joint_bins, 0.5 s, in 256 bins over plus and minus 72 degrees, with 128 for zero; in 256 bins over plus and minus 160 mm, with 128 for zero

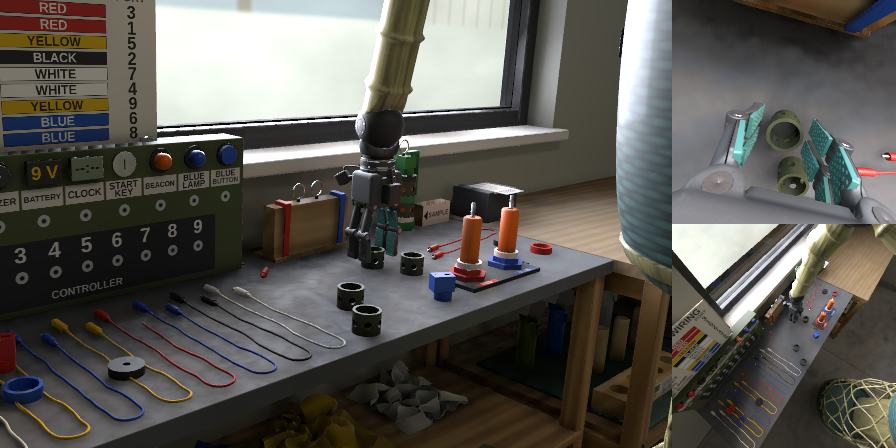R joints 114 9 -9 98 17 -16 -16, 710 -382 35, 0 0 -100, -21 -98 0, 60. Torso joints 844. Base. Camera 5 784 423, 54 -80 -24, -82 -57 5

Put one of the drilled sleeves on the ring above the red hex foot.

127 128 128 127 128 128 128 137 128 128 128 128
